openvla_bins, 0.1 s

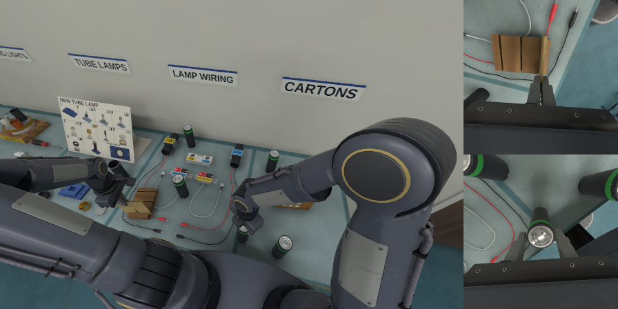R 45 249 648, 0 64 76, 63 59 -50, 49. L -420 187 718, 0 64 77, -2 77 -64, 2. Base. Camera 800, 0 -64 -76

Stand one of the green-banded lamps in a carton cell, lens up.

128 128 128 128 128 128 98 128 128 128 128 128 128 7 128 128 128
